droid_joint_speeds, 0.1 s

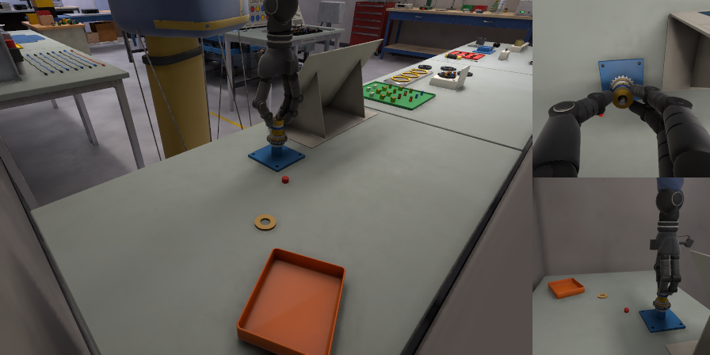R joints 111 -13 133 129 48 -5 105, 517 -438 125, -1 0 -100, 50 86 0, 25, tips 0 -24 176, 15 23 178, -15 24 178. Torso joints 846. Base. Camera 772 -1141 425, -31 77 -55, 93 38 0

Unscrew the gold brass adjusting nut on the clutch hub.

[-0.07, -0.08, -0.09, -0.03, 0.10, 0.02, -1.80, 0.93, 0.000, 0.000, 0.000, 0.000, 0.000, 0.000, 0.000, 0.000, 0.000, -0.001, 0.000, 0.000, 0.00]
